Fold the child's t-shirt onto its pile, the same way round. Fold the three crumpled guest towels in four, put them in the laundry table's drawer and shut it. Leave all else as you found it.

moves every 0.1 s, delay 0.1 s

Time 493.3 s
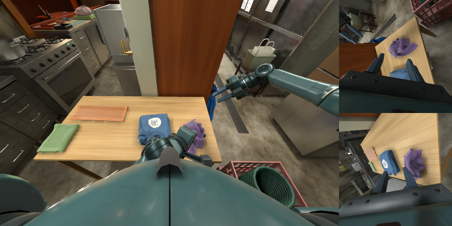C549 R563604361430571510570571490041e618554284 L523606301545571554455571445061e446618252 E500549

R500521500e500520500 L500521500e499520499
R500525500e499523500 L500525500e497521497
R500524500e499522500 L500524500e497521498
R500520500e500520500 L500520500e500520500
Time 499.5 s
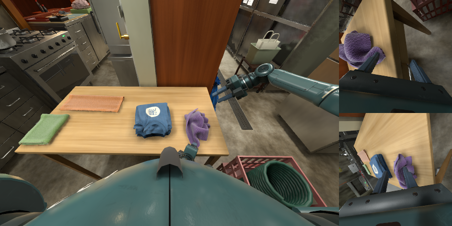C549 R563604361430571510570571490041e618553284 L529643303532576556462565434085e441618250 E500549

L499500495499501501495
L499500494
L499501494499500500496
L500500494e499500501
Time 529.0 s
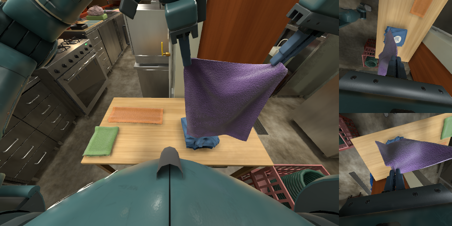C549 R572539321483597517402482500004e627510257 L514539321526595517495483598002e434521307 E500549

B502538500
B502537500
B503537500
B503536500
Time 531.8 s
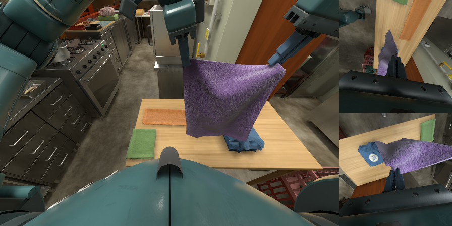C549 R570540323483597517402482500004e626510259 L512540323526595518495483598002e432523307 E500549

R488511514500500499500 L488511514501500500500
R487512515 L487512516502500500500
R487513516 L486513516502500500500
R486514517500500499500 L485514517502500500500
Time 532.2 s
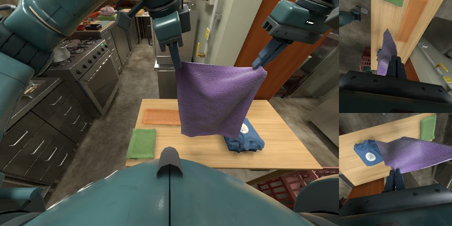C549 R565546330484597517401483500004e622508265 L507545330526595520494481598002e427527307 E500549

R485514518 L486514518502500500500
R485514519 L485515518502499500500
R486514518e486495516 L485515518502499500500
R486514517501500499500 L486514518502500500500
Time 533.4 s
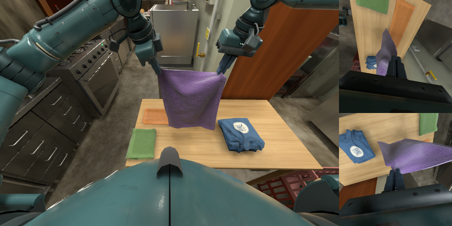C549 R550560348486598517401486499004e608506283 L492560348525593526493475597002e415537304 E500549

hold
hold
hold
hold
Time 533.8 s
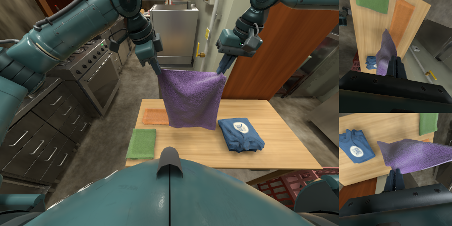C549 R550560348486598517401486499004e608506283 L492560348525593526493475597002e415537304 E500549

hold
hold
hold
hold
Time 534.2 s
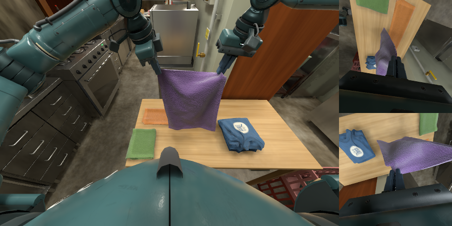C549 R550560348486598517401486499004e608506283 L492560348525593526493475597002e415537304 E500549

hold
hold
hold
hold
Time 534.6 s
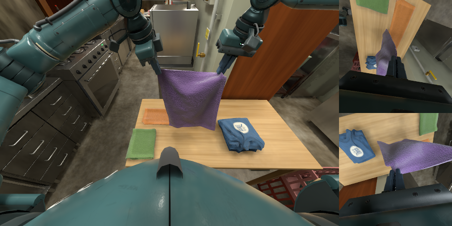C549 R550560348486598517401486499004e608506283 L492560348525593526493475597002e415537304 E500549

hold
hold
hold
hold
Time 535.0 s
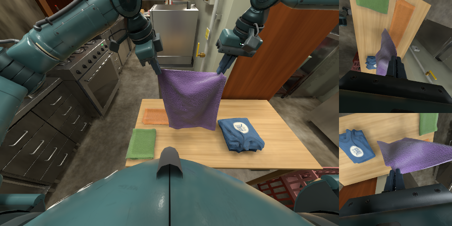C549 R550560348486598517401486499004e608506283 L492560348525593526493475597002e415537304 E500549

hold
hold
hold
hold
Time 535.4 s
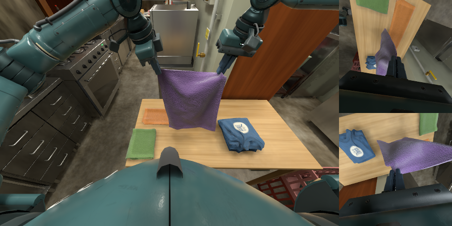C549 R550560348486598517401486499004e608506283 L492560348525593526493475597002e415537304 E500549

hold
hold
hold
hold
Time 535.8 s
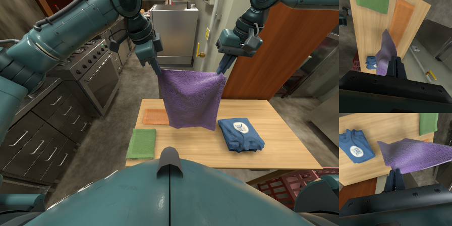C549 R550560348486598517401486499004e608506283 L492560348525593526493475597002e415537304 E500549

hold
hold
hold
hold
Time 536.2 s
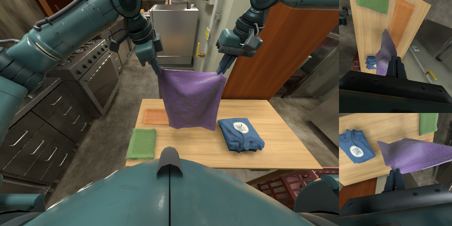C549 R550560348486598517401486499004e608506283 L492560348525593526493475597002e415537304 E500549

hold
hold
hold
R500501500503501500500
R500503501505501500500
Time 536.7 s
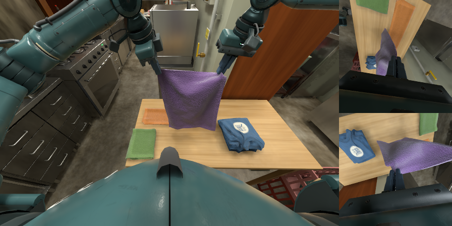C549 R550560348486597519401486499004e608506282 L492560348525593526493475597002e415537304 E500549

R500504502507501500500 L501501501
R500504502508502500500
R500505502509502500500 L500501501
R500506502510501500500e507499492 L500501500
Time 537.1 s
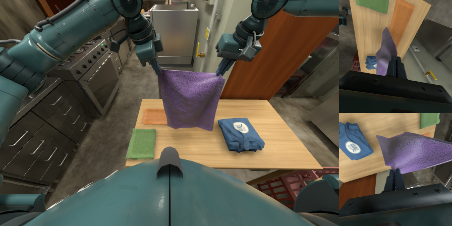C549 R550562349487594531401486500004e611507280 L492560348525593526493475597002e416538304 E500549

R500506502510501500500e506499492 L500501501
R500505502510502500500e506500493 L500501501
R501505503510502500500e505501495 L500501501500500500500
R501505502509502500500
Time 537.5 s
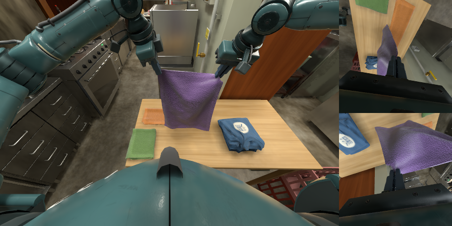C549 R550564350488588545401486500004e614507277 L492561348525593526493475597002e416538304 E500549

R500505501507501500500 L501501500
R499503501506501500500e504506499
R500502501
hold
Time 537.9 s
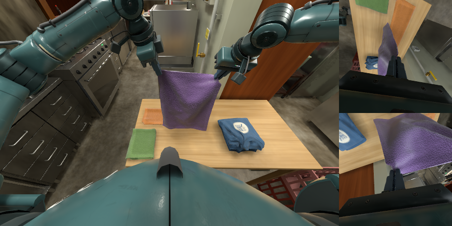C549 R550566350488584553401486500004e615508276 L492561348525593526493475597002e416538304 E500549

hold
hold
hold
L500500501
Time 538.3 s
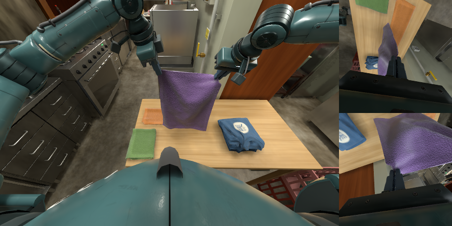C549 R550566350488584553401486500004e615508276 L492561348525593526493475597002e416538304 E500549

hold
hold
hold
hold
hold
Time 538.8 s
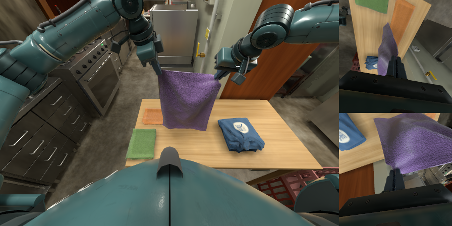C549 R550566350488584553401486500004e615508276 L492561349525593526493475597002e416538304 E500549

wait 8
R499504504 L500505499
R499509508 L499510497
R500512509500499500500 L499512497
R500513507 L500512496
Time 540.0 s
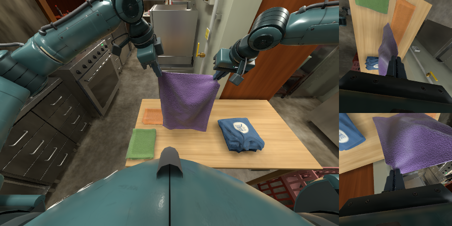C549 R550568353488584553401486500004e614510278 L492564348525593526493475597002e415540304 E500549

R500513505 L500514494
R500514502 L500514493499501500500e495504498
R499514497e503507502 L500514491498501500500
R499515492e506513501 L500514489498501500500
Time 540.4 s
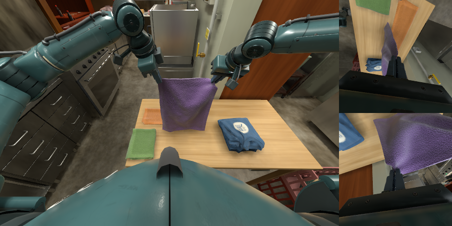C549 R550575354488584553401486499004e614512280 L492570345525594525493476597002e413542303 E500549

R501515488e507513499 L500515487498501500500
R500516484 L500515486498501500500
R500516483 L500515486498500500500
R500516483 L500516486498500500500
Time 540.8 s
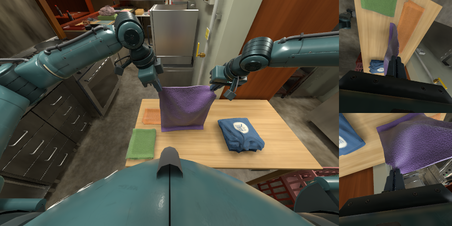C549 R550582349488584553401486499004e617517279 L492577339525594522494479598002e411546302 E500549

R500516484499500500500 L500516485498501500500
R500517483498500500500 L500517485498501500500
R500517483e507515498 L500517484
R500516482499500500500e508516497 L500517483498501500500
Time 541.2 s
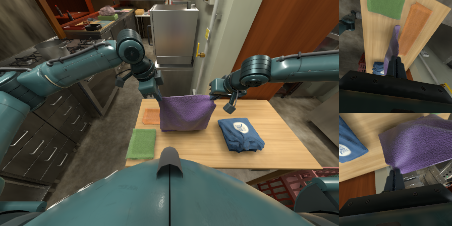C549 R550589341488585552401486500004e620522278 L492584333525595519494482598002e409550301 E500549

R501516482498500500500 L500516484
R500516481498499500500 L500517483498501500500
R500517480 L499517483
R500516480498500500500 L500518483498500500500
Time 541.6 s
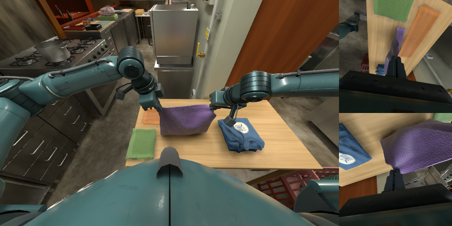C549 R550596333487586550401486499004e622526277 L492592325526595517495484599002e406554299 E500549

R500516481 L500517482
R500517481498500500500e504516498 L500517482498501500500
R500517480 L500517483
R501516481498500500500 L500518483498501500500
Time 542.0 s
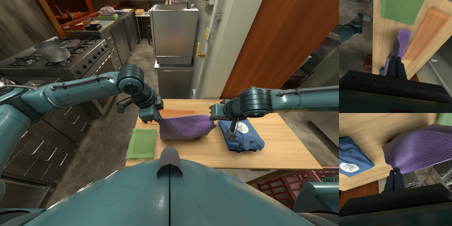C549 R550604324487587547401486500004e624532276 L492599318526596514496486599002e405559297 E500549

R500516481497499500500 L500518483497501500500
R499516482497499500500 L500517484497501500500
R500516482496500500500 L500516484497501500500
R501515482496500500500e503516496 L500516484497501500500
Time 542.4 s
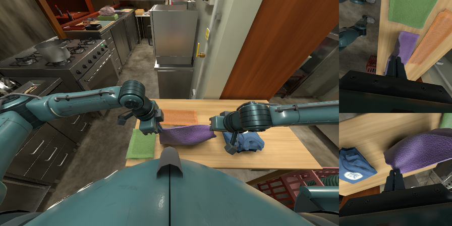C549 R550611316487589544401486499004e625536275 L492607310526596511497490599002e404563295 E500549

R501515482497499500500e504514495 L500516484
R500515483497499500500e502510498 L500515485498501500500
R499513484497500500500e501508500 L500515485497501500500
R500513484497500500500 L500515485497501500500
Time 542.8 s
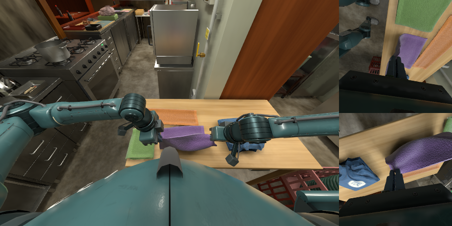C549 R550618309487591539401486499004e626541274 L492614304526596507498493600002e404567293 E500549

R501513484497500500500 L500514486498501500500
R500513485497500500500e502514496 L500512487498501500500
R500511487497500500500 L500512488498501500500
R501511487 L500512489498500500500
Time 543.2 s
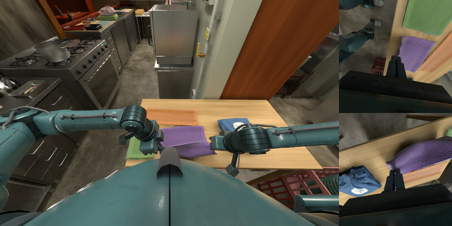C549 R550624302487593535401486500004e627546272 L492620298526596504499496600002e403571291 E500549

R500510488498499500500 L500511489498500500500
R500509489498499500500 L500510489498501500500
R500508490498500500500 L500508491498501500500
R500507491498500500500 L500507492
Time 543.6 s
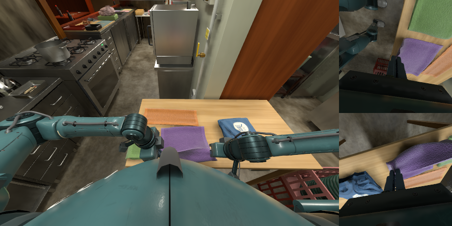C549 R550628297486594532401486499004e627549272 L493625293526597501500499600002e403574290 E500549

R500504494 L500505496499500500500
L500502499
hold
hold
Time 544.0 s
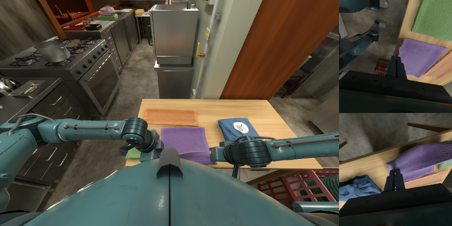C549 R550629295486594531401486499004e627549272 L493627291526597500499500600002e403574289 E500549

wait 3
R500500505498500500500 L499500505499501500500e500495502
R500500510497500500500 L499500510497501500500e500493503
R500499514496500500500 L499500513496501500500
R500499515495499500500 L500500515496501500500
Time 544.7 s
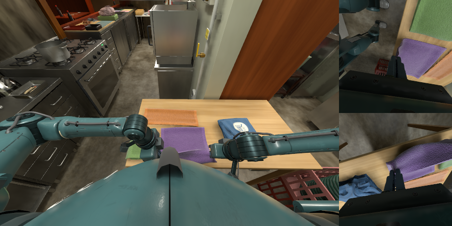C549 R550629298486595527401486500004e626548273 L492627295526597496501503600002e403573290 E500549

R501499516495499499500 L500500516496501500500
R500499516494499500500 L500500517496501500500
R500499517494500500500 L500500518496501500500
R500500518494500500500 L500501518495501500500
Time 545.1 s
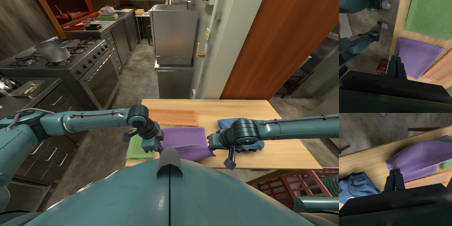C549 R550629306486597519401486500004e624545277 L492627303526596490502510600002e405571292 E500549

R500501520495499500500 L499502519495501500500
R500502520495499500500e490495513 L499503520496501500500
R500504520496500500500e490494513 L500506520496501500500
R500507520496500500500e490499512 L500508520496501500500
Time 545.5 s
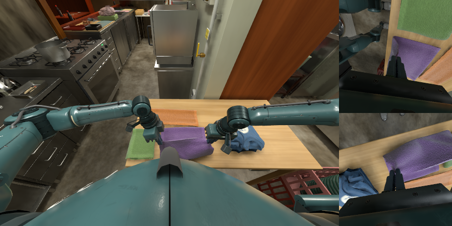C549 R550630315486598511401486500004e620543283 L492628311526595483504517599002e408571294 E500549

R500510520496499500500 L500510520496501500500
R500512520496499500500 L499513520497501500500
R500513520496500500500 L499514520497502500500
R499513520497500500500 L500515519496501500500
